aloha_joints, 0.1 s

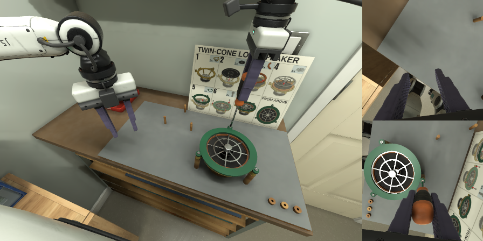R joints 114 12 -96 64 -68 99 -40, 525 -64 248, 0 0 -100, 100 4 0, 29. L joints 122 61 -112 120 -74 88 -83, 380 266 150, 0 0 -100, 66 -75 0, 49. Torso joints 384. Base. Head 15 45. Camera 149 21 476, 68 18 -71, 26 -97 0
[2.132, 1.067, -1.950, 2.093, -1.285, 1.543, -1.452, 0.38, 1.988, 0.213, -1.676, 1.123, -1.194, 1.732, -0.690, 0.23, 0.384, 0.000, 0.000, 0.000, 0.263, 0.785]

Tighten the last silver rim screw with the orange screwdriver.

[2.131, 1.066, -1.950, 2.092, -1.285, 1.543, -1.453, 0.38, 1.981, 0.218, -1.677, 1.136, -1.200, 1.721, -0.701, 0.15, 0.384, 0.000, 0.000, 0.000, 0.263, 0.785]
